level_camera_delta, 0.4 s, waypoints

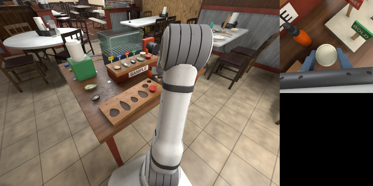R 140 464 690, 2 82 57, 100 0 -3, 50. Base. Camera 498, 0 68 74, 100 0 0

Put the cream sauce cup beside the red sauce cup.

R485464485500500500498
